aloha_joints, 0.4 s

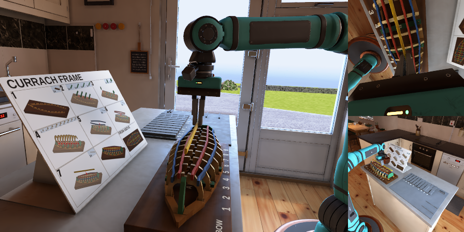R joints -20 -2 96 0 86 113, 604 199 148, 0 -1 -100, 100 -5 0, 4. Camera 573 828 309, 15 -96 -23, -99 -16 3
[-0.354, -0.030, 1.678, -0.007, 1.496, 1.971, 0.03]

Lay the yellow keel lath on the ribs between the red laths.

[-0.400, -0.016, 1.712, 0.001, 1.446, 2.016, 0.00]
